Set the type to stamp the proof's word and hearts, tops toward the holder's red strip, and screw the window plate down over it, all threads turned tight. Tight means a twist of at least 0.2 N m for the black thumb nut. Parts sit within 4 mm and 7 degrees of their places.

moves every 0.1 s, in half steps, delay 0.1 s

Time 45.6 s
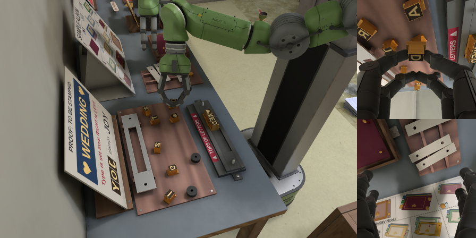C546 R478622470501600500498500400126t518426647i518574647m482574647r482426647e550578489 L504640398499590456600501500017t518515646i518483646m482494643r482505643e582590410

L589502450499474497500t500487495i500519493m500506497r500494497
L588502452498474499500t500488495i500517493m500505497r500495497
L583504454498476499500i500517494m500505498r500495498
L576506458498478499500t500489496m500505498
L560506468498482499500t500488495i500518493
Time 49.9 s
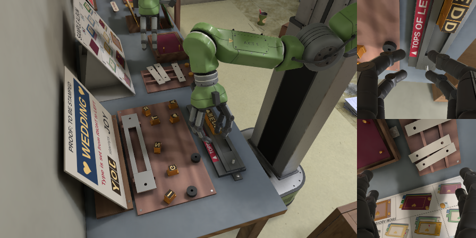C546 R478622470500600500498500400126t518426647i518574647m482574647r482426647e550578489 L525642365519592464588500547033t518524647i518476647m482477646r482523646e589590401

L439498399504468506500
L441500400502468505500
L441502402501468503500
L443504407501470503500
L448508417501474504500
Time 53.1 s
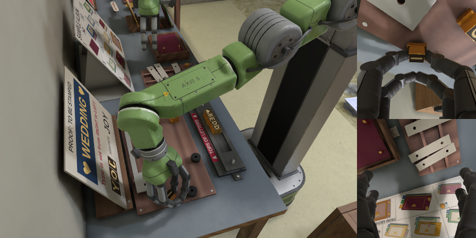C546 R478622469500600500498500400126t518426647i518574647m482574647r482426647e551578489 L502652328528593478561500579016t518515645i518483647m482495641r482505641e550570374

L503490503t500474487i500541476m500525486r500475486
L504480501t500473485i500543473m500527483r500473483
L504470501t500473486i500541474m500526483r500474483
L504458501t500475488i500539477m500524485r500476485
L506456506500502500500t500476488i500538478m500523486r500477486
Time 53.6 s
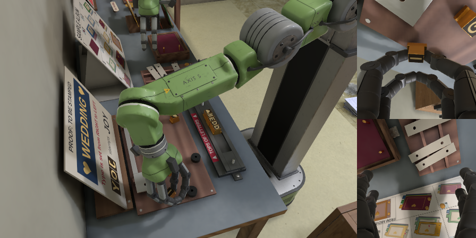C546 R478622469500600500498500400126t518426647i518574647m482574647r482426647e551577489 L502647328528593478561500579016t518515645i518483647m482495642r482505642e552569375

L512462515500506500500t500477489i500537479m500522487r500478487
L525476532500512500500i500536480m500521488r500479488
L541490554502518501500t500478489m500520488r500480488
L554498571502524501500t500478490i500535481
L565500583502528501500m500519489r500481489
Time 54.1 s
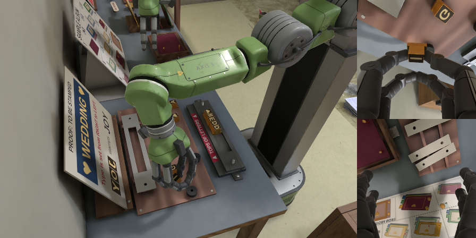C546 R478622469501600500498500400126t518426647i518574647m482574647r482426647e551577489 L508641336525594475570500572016t518515646i518483647m482495642r482505642e566577385

L569500589500530500500t500479490
L568500591501532498500i500534482e595536556
L568502591501532498500t500479491i500533483m500518490r500482490e593532551
L568504591501530498500
L564506585499530497500
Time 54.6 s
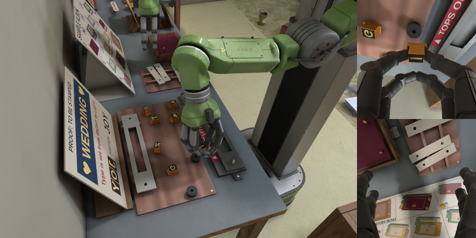C546 R478622470501600500498500400126t518426647i518574647m482574647r482426647e551577489 L525641360515594469588501548016t518516646i518484647m482495642r482505642e593586400

L558506577499526497500t500480491i500531484m500517491r500483491
L547506560499520497500t500482492i500530485m500515492r500485492
L531506540501514498500t500483492i500528486m500514493r500486493
L516506522501508498500t500483493i500527487m500513494r500487494
Lt500484493m500512494r500488494
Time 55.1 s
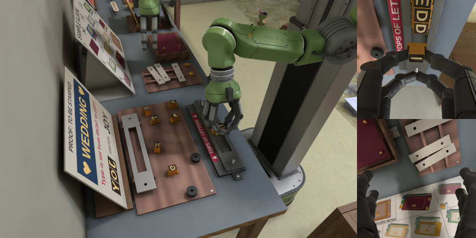C546 R478622470500600500498500400126t518426647i518574647m482574647r482426647e550577489 L537642376510593465595501530016t518516646i518484647m482495642r482505642e607587404

Li500526488
Lt500485494i500525489m500511495r500489495
L504500501m500510495
Li500524489r500490495
Lt500486494m500509495
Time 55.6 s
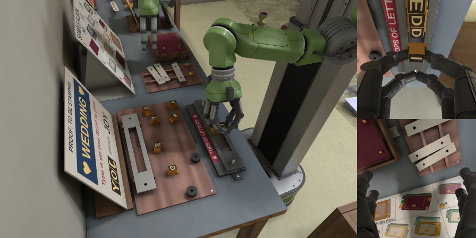C546 R478622470500600500498500400126t518426647i518574647m482574647r482426647e551577489 L537642377510593465595500530017t518516646i518484647m482494643r482506643e607587404

L504500501i500522491m500509496r500491496
Lt500487495m500508496r500492496
hold
hold
L497512501502498501500i500521491m500507497r500493497
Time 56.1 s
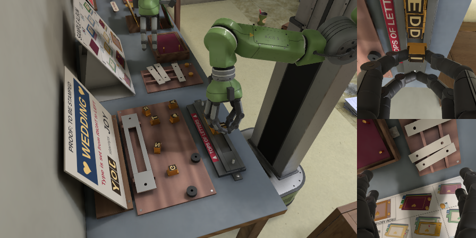C546 R478622470500600500498500400126t518426647i518574647m482574647r482426647e550577489 L537642377510593465595500530017t518516647i518484647m482494643r482506643e607587404

L496524501502496501500
L496524501t500488495i500520492m500506497r500494497
L497518503i499519492
L501514504
L501510503
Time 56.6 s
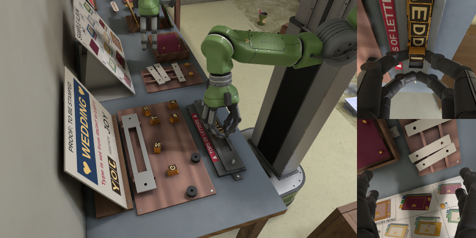C546 R478622470500600500498500400126t518426647i518574647m482574647r482426647e550577489 L536648377511593466595500531017t518516647i518484647m482494643r482506643e606589404

L501506503
L503504503t500487495i499520492m500507497r500493497
L503504503
L501504503
hold
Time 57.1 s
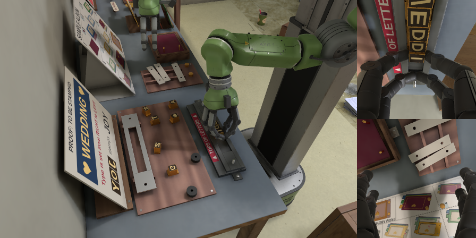C546 R478622469500600500498500400126t518426647i518574647m482574647r482426647e550577489 L536650378511593466595500531017t518516647i518484647m482494643r482506643e606589404

hold
hold
Lt500494498i500510497m500503499r500497499
L501500503t500501500i500501500m500501500r500499500
Li500499500m500499500r500501500
Lt500501500i500498500m500498500r500502500
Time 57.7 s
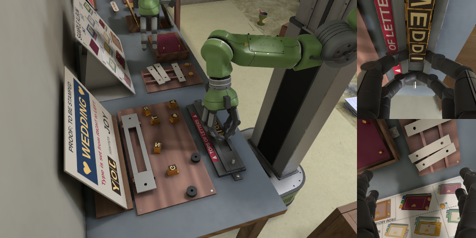C546 R478622470500600500498500400126t518426647i518574647m482574647r482426647e550577489 L536650378511593466595500531020t518518647i518483647m482493644r482507644e606589404

Lt500501500i500497500m500498500r500502500
L500498500t500502500i500496500m500497500r500503500
L502486501t500507500i500492500m500489502r500511502
L500472500500498500500m500487502r500513502
L492466497502492501500t501503499i500497499m500489502r500511502
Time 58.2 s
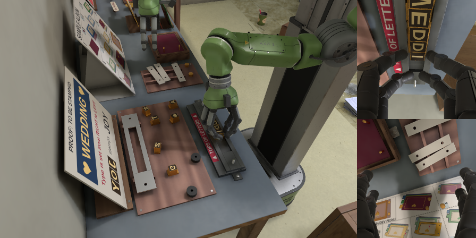C546 R478622470500600500498500400126t518426647i518574647m482574647r482426647e550577489 L536647378511594466595500532033t518525647i518476647m482484645r482516645e606588404

L479466493503482503500m500493502r500507502
L458476488505466504500i500501500m500496501r500504501
L437488485507450504500
L418494480506436506500
L408498479504428506500r500501500
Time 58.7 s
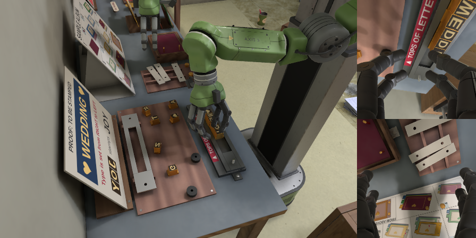C546 R478622470500600500498500400126t518426647i518574647m482574647r482426647e550577489 L522643374518595476576501564033t519524646i518476647m482477646r482523646e587583401

L403500480503424503500e372456467
L405502482504424501500
L413504483502432501500
L425506485499442497500
L448506491499458497500
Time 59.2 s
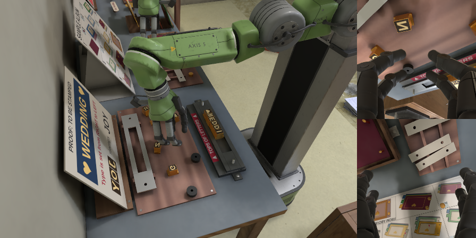C546 R478622470500600500498500400126t518426647i518574647m482574647r482426647e551578489 L498644370530595494521499598033t519524646i518476647m482476646r482524646e553568391

L468504495499474502500
L487504500499488502500
hold
hold
hold
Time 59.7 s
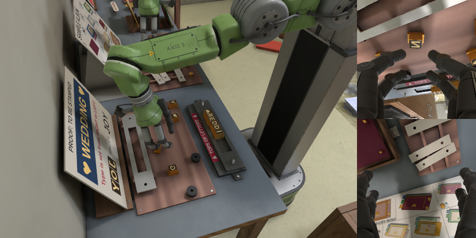C546 R478622470500600500498500400126t518426647i518574647m482574647r482426647e551578489 L493645369531595497509500600033t519524646i518476647m482476646r482524646e546564389

Le506518500
Le506518502
hold
hold
L501514498
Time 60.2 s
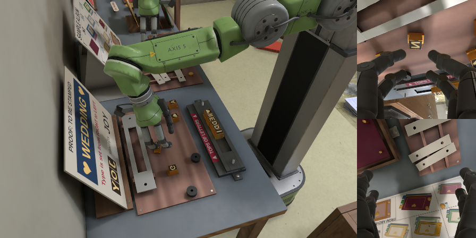C546 R478622470500600500498500400126t518426647i518574647m482574647r482426647e551578489 L493645369531595497509500600033t519524646i518476647m482476646r482524646e547566389

L499528496
L499532496
L501526498
L502514501
hold
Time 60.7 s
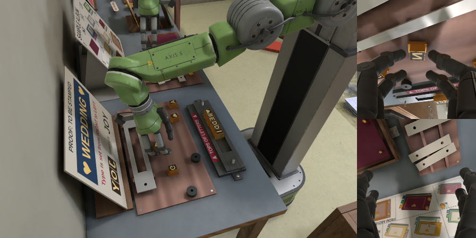C546 R478622470500600500498500400126t518426647i518574647m482574647r482426647e551578489 L493652368531595497509500600033t519524646i518476647m482476646r482524646e544567388

hold
hold
hold
L503498499
hold
L503496499
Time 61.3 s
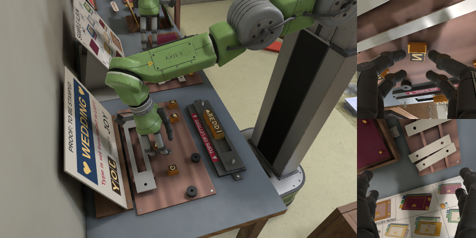C546 R478622470500600500498500400126t518426647i518574647m482574647r482426647e551578489 L493652368531595497509500600033t519524646i518476647m482476646r482524646e544567388

hold
hold
hold
Lt500496500i500505500m500505500r500495500
Lt500490500r500490500
Li500505500r500495500
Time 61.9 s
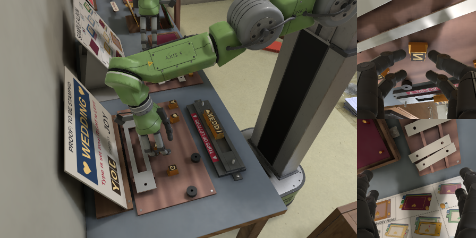C546 R478622470500600500498500400126t518426647i518574647m482574647r482426647e551578489 L493651368531595497509500600028t519522646i518478647m482478646r482522647e544567388

Lt500499500i500505500m500505500r500495500
Lt500504500i500501500r500497500
Lt500499500i500502499m500501500r500499500
Lt500484495i500520492m500517493r500482492
Lt500472487i500536480m500534481r500466480
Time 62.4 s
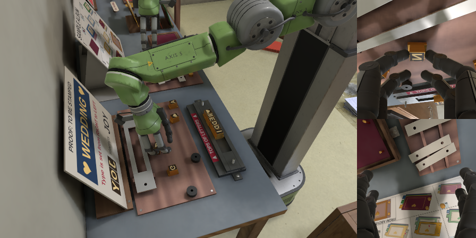C546 R478622470500600500498500400126t518426647i518574647m482574647r482426647e551578489 L493651368531595497509500600020t519518646i518482646m482484646r482515646e544567388

Lt500466480i500546468m500540471r500459470
Lt500470483i500542473m500529480r500472480
Lt499473486i500539477m500526484r500475484
Lt499475487i500537479m500523486r500477486
L504490501t500476488i500535481m500522488r500479488e504506501
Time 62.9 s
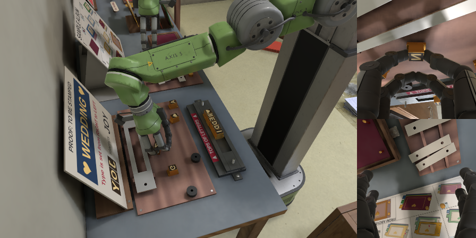C546 R478622470500600500498500400126t518426647i518574647m482574647r482426647e551578489 L493652368531595497509500600016t518515646i518483646m482494642r482504641e544567388

L504480501t500477489i500533483m500520489r500480489e508510503
L504470499t500478489i500532483r500481489e508504503
L503458499t500479490i500531484m500518490r500482490
L508454501499504502500t500479491i500530485r500483491
L520464503501512503500t500480491m500517491
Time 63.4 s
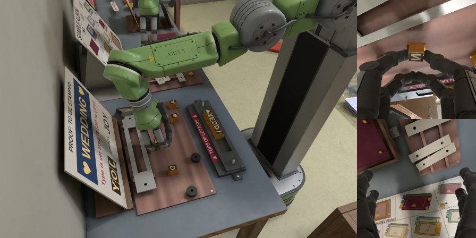C546 R478622470501600500498500400126t518426647i518574647m482574647r482426647e551578489 L493644368530595497510500600016t518515646i518483646m482494642r482504642e548568389

L541478503501526503500i500529486m500516491r500484491
L566490505503544503500t500481491i500527487m500515492r500485492
L587498506503558503500t500482492i500526488m500514493r500486493
L599498508501568503500i500525489m500513494r500487494
L604500510499574502500t500483493m500512494r500488494
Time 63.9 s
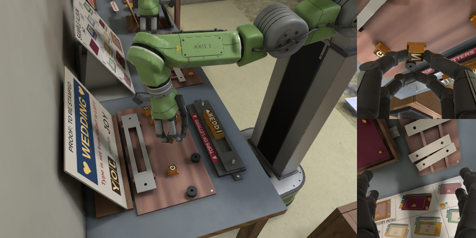C546 R478622470501600500498500400126t518426647i518574647m482574647r482426647e551578489 L508640369523596488545500589016t518515646i518483646m482494643r482504642e572580395

L606502511498578499500i500524489
L602504511495576496500t500484493i500523489m500511494r500489494
L592506510494568494500t500484494i499522491m500510495r500490495
L573508510494554494500t500485494
L549508506496534494500i499521491m500509496r500491496
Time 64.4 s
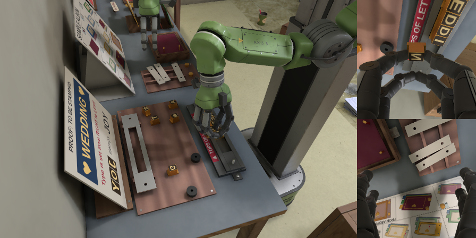C546 R479622470501600500498500400126t518426647i518574647m482574647r482426647e550578489 L533641372511596473591501542017t518515647i518483646m482493643r482505642e604590403

L527504503498518495500t500486494i499520492m500508496r500493496
L512502502499508497500t500487495i499518493m500507497r500494497
Lt500488495i499517493m500506497
Li499517494m500505498r500495498
Li499517494
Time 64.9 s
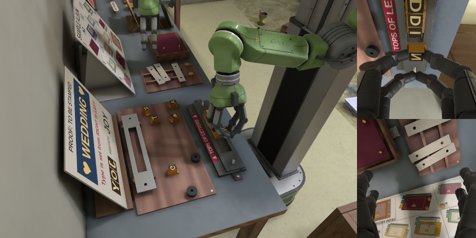C546 R478622470501600500498500400126t518426647i518574647m482574647r482426647e550578489 L538642373509595470596500529017t518516647i518483646m482493643r482505643e608591404

L500504500i499517494e498490499
Re500494500 L498518499503500499500e494496498
L497528501t500489496i499516494m500505498
L497526503502500501500i499516494r500496498
L499516504i499516494m500504498
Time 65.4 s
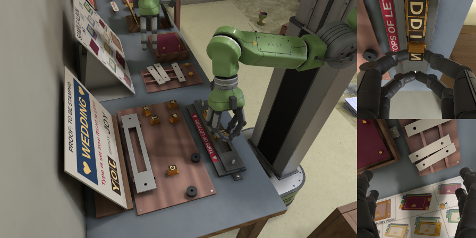C546 R478622470500600500498500400126t518426647i518574647m482574647r482426647e551577489 L538646373510595471595499530017t518516647i518482647m482493643r482505643e607591404

L499512504t500490496i499516494
L501508503i499515494
L504504501i499515495m500503499r500497499
L506502502i499515494
L501502503i499515494m500504498
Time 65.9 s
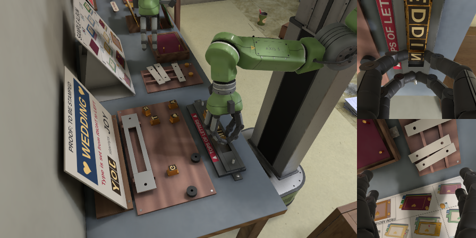C546 R478622470500600500498500400126t518426647i518574647m482574647r482426647e551577489 L537649373510595471595499530017t518516647i518482647m482493643r482505643e607592404

L500502500i499515494
Li499514495m500503499
L502500501i499514495m500503499
Li499515494
Li499514494
Lt500495498i499508497m500502499r500498499
